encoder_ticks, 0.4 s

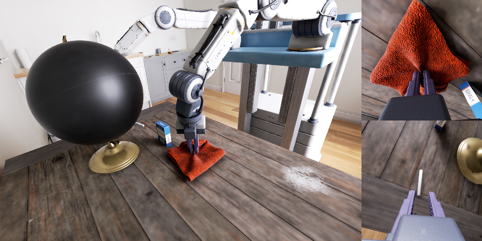R joints 25 72 54 30 65 -148, 824 -320 83, 8 46 -89, 95 25 21, 25. L joints -6 74 58 13 59 41, 798 85 30, -19 -18 -97, 68 -73 0, 6. Torso joints 736. Camera 1092 426 381, -53 -71 -46, -77 63 -9
2334,2870,2664,2384,2785,365,25,1982,2890,2706,2197,2718,2514,6,736

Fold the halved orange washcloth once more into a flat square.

2334,2870,2664,2384,2785,364,25,1959,2836,2799,2163,2639,2550,8,736
